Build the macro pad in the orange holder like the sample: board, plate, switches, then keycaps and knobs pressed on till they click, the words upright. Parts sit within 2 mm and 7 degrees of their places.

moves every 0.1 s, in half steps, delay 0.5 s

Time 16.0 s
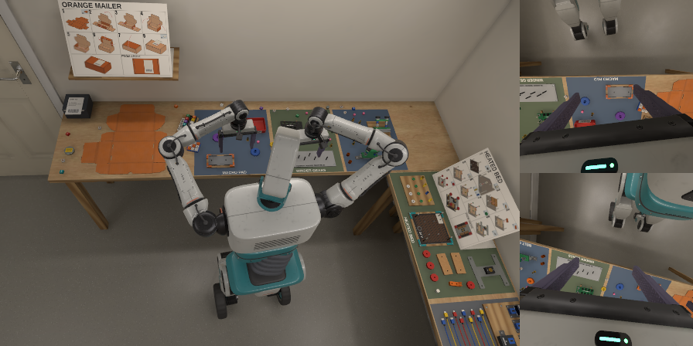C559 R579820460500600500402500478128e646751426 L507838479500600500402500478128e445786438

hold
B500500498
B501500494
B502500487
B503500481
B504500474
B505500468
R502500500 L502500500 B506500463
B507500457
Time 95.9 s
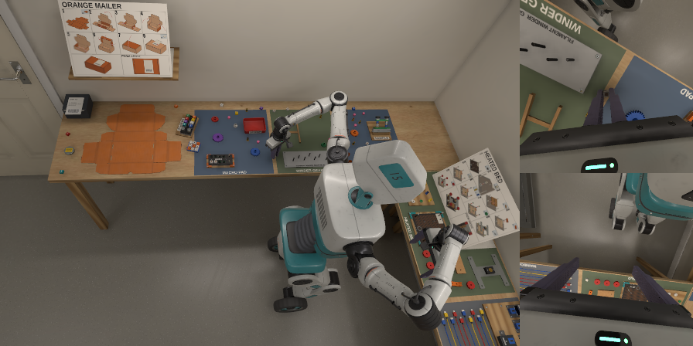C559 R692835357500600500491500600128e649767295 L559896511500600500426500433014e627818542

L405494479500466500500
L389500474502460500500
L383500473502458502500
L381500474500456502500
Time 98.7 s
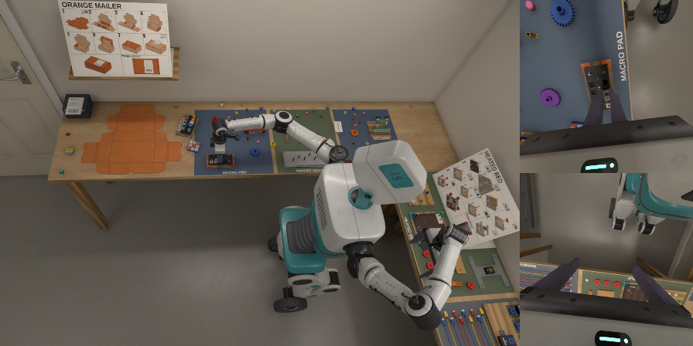C559 R692835357500600500491500600128e649767295 L487888494500600500508500400014e559829514

hold
hold
L500502500500500500510
L500502500500500500507
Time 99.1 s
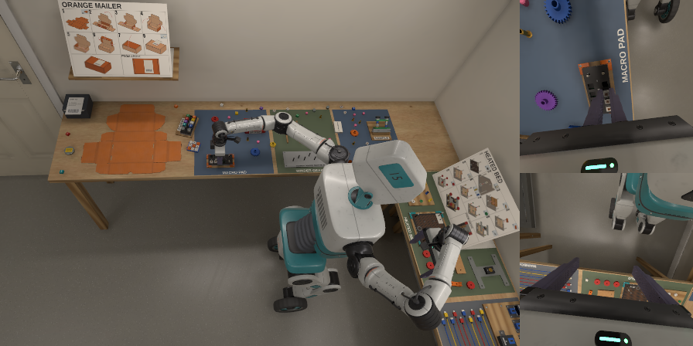C559 R692835357500600500491500600128e649767295 L487892494500600500508500400014e559831514

hold
hold
hold
hold
L500496500
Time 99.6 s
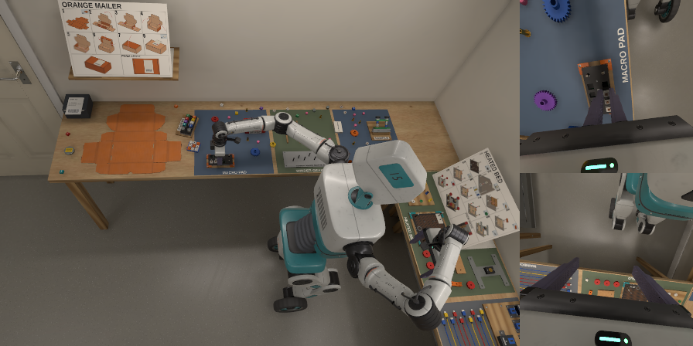C559 R692835357500600500491500600128e649767295 L487893494500600500508500400014e559831514

L500484500
L500466502500500500504
L503448506500502500500
L514450518500508500500
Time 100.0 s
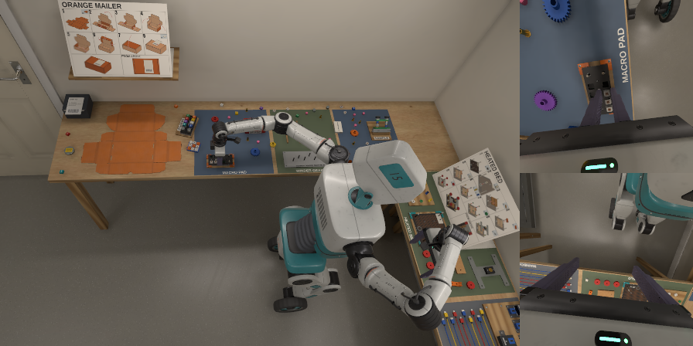C559 R692835357500600500491500600128e649767295 L487893494500600500508500400021e559831514

L527472538500518500500
L546492562500528500500
L563500584500538500500
L571500595500544498500
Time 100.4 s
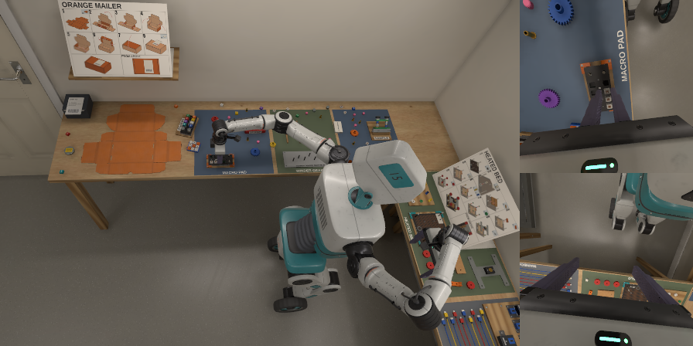C559 R692835357500600500491500600128e649767295 L488886495500600500508500400021e559828514

L571500598500546498500
L574500600500546500500
L574500600500544500500
L574500600500544498500
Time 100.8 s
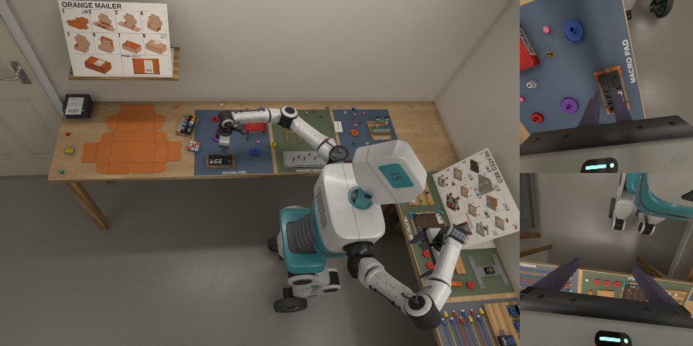C559 R692835357500600500491500600128e649767295 L497882508499600500487500401025e570827525

L574500600500546498500
L574500600500546500500
L574500600500546500500
L574500600500546498500
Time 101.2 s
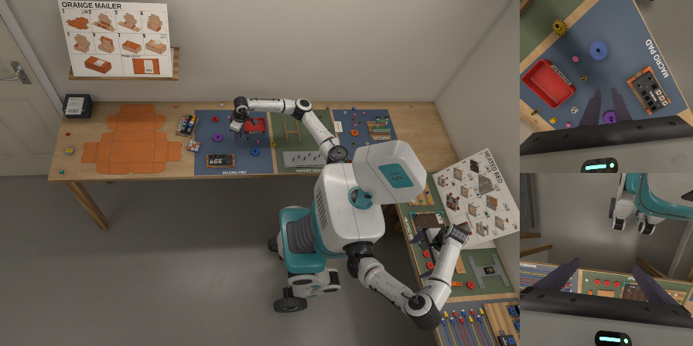C559 R692835357500600500491500600128e649767295 L513882530499600500454500411025e588826536

L574500600500546500500
L574500600502544500500
L573500598502544500500
L571500597500544500500
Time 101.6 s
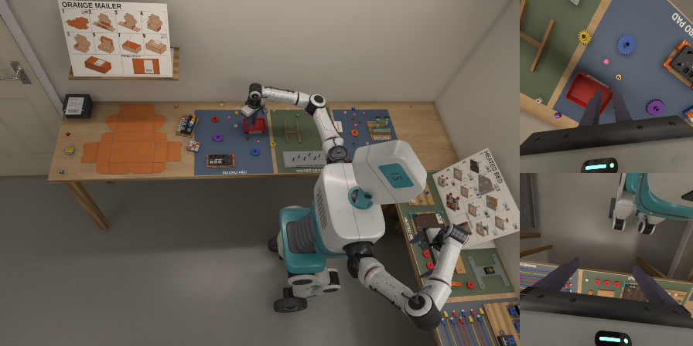C559 R692835357500600500491500600128e649767295 L530882552500600500426500433025e604824541

L566500591500542500500
L555504575502534498500
L538508552502524498500
L522514530502514500500
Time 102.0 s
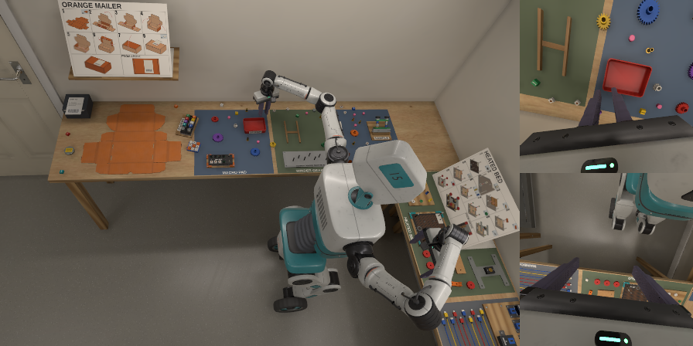C559 R692835357500600500491500600128e649767295 L546882574500600500407500462025e614822542

L509522515
L503520504
hold
hold
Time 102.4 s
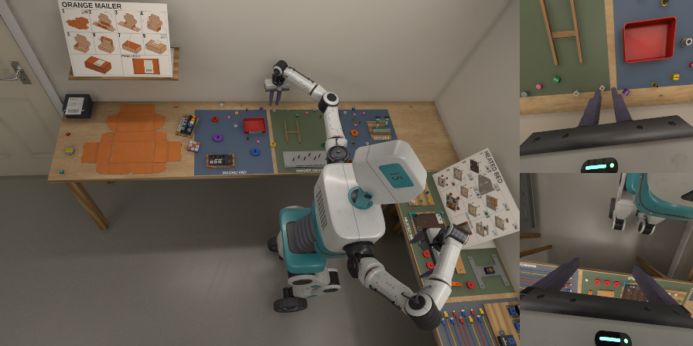C559 R692835357500600500491500600128e649767295 L559883591500600499401500488025e615822542

hold
hold
hold
hold
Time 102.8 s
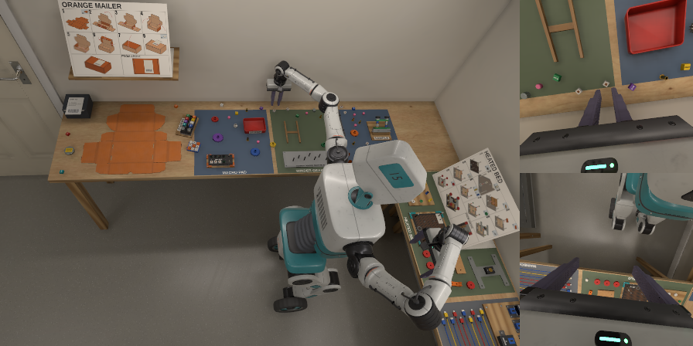C559 R692835357500600500491500600128e649767295 L560886592500600500400500490025e616822542

hold
L500490500500502500500
L499482496500504500500
L500486480502512500500
L503494461506522499500
L508498433508536499500
L511500408510550498500
L511500394510558498500
